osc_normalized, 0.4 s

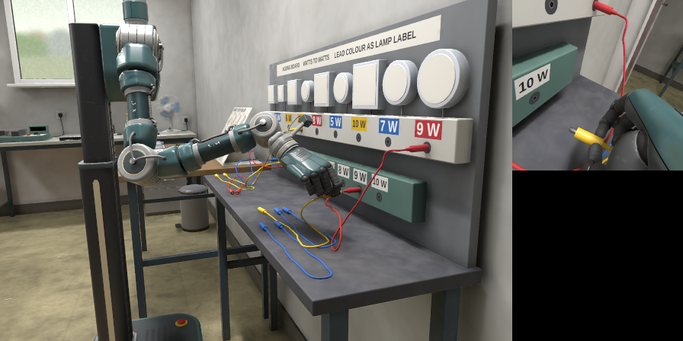R 472 -508 869, 42 -6 -90, 22 -96 17, 1, tips 19 34 106, 19 56 108, 7 45 63, -10 43 55, -22 42 50. Base. Camera 124 -1269 1085, 22 96 -18, 97 -23 -3

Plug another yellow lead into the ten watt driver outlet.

[0.318, -0.099, -0.125, 0.005, -0.026, -0.216, 1.00, 0.001, 0.033, -0.014, 0.008, -0.034, -0.016, 0.000, 0.000, 0.000, 0.000, 0.000, 0.000, 0.000, 0.000, 0.000, 0.000, 0.000, 0.000]
